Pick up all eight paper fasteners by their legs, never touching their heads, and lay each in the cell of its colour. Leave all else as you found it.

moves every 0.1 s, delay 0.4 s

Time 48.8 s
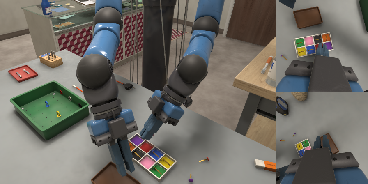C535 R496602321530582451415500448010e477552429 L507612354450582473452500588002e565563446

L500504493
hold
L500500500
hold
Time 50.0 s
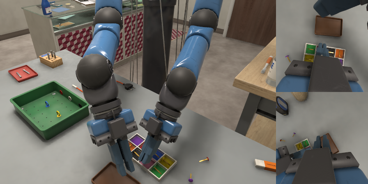C535 R496602321530582451415500448010e477552429 L507618340460582458427500569002e560554437

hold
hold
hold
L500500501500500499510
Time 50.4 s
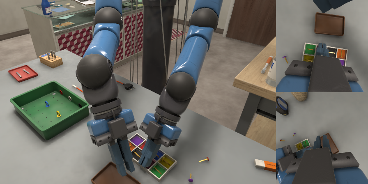C535 R496602321530582451415500448010e477552429 L507621340460582458427500569002e559553436

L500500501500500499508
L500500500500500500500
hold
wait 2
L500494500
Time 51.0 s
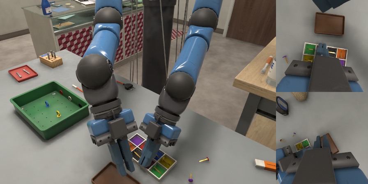C535 R496602321530582451415500448010e477552429 L507621340461582458427500569002e559553436

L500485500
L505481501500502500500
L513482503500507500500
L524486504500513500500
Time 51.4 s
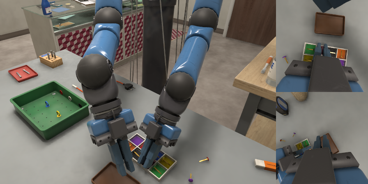C535 R496602321530582451415500448010e477552429 L507621340461582458427500569010e559553436

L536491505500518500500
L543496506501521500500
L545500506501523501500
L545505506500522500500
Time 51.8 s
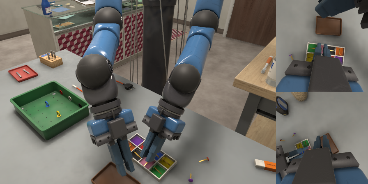C535 R496602321530582451415500448010e477552429 L510614340459582460431500572010e562556438

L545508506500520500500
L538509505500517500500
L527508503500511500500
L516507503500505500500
